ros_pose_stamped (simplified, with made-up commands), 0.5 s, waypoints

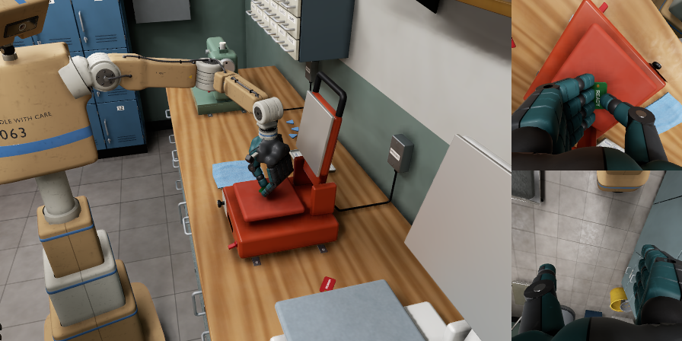R 662 -241 214, 0 0 -100, 0 100 0, 156, tips 0 -96 181, 43 93 184, 14 93 184, -14 93 184, -43 93 184. L 378 666 191, 1 0 -100, -87 -50 -1, 9, tips 0 20 180, 43 -15 184, 14 -15 184, -14 -15 184, -43 -15 184. Camera 1400 131 1002, -75 36 -55, 44 90 -1
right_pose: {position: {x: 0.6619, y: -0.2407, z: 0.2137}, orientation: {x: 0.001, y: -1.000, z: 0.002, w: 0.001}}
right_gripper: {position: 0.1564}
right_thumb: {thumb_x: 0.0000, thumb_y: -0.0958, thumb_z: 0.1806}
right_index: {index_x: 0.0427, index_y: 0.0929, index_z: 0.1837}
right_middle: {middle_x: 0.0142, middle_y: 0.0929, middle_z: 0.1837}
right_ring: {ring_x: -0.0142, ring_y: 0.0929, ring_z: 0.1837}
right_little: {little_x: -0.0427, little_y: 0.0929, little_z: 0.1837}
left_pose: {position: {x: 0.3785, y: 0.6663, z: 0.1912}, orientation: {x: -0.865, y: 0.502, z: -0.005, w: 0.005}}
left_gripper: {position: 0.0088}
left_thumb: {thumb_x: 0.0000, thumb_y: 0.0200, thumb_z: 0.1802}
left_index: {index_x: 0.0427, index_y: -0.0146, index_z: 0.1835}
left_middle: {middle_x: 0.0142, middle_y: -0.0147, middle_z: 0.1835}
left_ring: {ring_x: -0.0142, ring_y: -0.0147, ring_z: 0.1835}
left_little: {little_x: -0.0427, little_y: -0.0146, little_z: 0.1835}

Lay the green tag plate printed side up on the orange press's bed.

right_pose: {position: {x: 0.6614, y: -0.2411, z: 0.2138}, orientation: {x: 0.000, y: -1.000, z: 0.001, w: 0.001}}
left_pose: {position: {x: 0.3764, y: 0.6662, z: 0.1872}, orientation: {x: -0.865, y: 0.502, z: -0.005, w: 0.004}}
left_gripper: {position: 0.0000}
left_thumb: {thumb_x: 0.0000, thumb_y: -0.0010, thumb_z: 0.1704}
left_index: {index_x: 0.0427, index_y: -0.0057, index_z: 0.1798}
left_middle: {middle_x: 0.0142, middle_y: -0.0057, middle_z: 0.1798}
left_ring: {ring_x: -0.0142, ring_y: -0.0057, ring_z: 0.1798}
left_little: {little_x: -0.0427, little_y: -0.0057, little_z: 0.1798}
